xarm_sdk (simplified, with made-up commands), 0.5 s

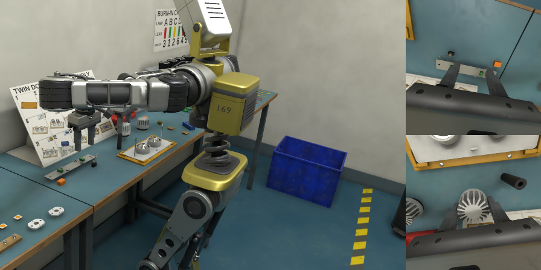R 447 -146 59, 1 0 -100, -10 99 0, 58. L 380 186 122, 1 0 -100, 2 100 0, 54. Base. Camera -421 1150 713, 33 -86 -38, -90 -41 13
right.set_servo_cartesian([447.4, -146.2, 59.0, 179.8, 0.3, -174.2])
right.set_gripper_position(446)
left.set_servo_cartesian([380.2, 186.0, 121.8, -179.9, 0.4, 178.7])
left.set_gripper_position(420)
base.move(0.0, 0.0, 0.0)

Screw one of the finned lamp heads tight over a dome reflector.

right.set_servo_cartesian([348.8, -104.7, 97.0, 180.0, 0.3, -139.3])
right.set_gripper_position(369)
left.set_servo_cartesian([380.4, 186.2, 121.8, -179.9, 0.4, 178.7])
base.move(-0.1, 0.1, 0.0)
